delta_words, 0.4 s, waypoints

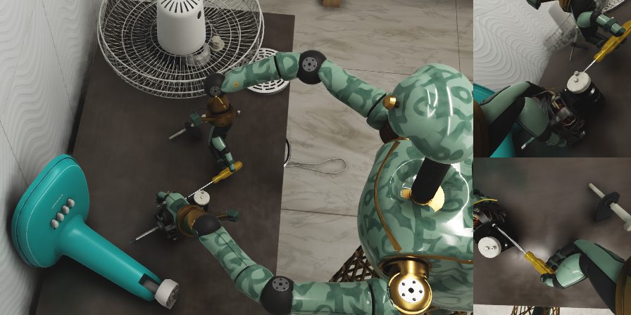R 30 1568 883, 42 42 -81, -31 90 31, 10, tips 12 26 104, 17 49 106, 3 50 105. L -88 1567 762, -12 99 12, 61 17 -78, 71, tips 3 1 103, 19 -84 106, 4 -81 105. Camera 1615, 3 86 50, 100 -3 0

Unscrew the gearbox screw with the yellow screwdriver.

R left 1 up 2 near 1 tipaway 28 cw 1 tipleft 21 close 10t506517495i500486494m500497499 L right 1 down 4 away 1 tipaway 0 close 15t511452490i498531502m500517499
